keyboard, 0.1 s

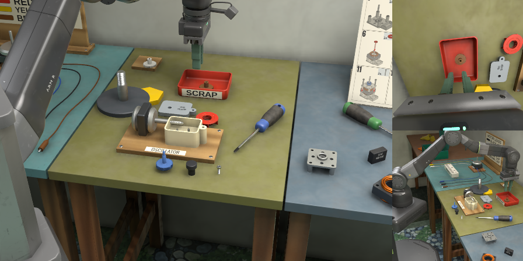R -4 625 1248, 0 100 0, -21 0 -98, 20. Base. Camera 700, -1 56 83, 100 1 0

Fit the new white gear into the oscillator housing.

> a17 r6 w12
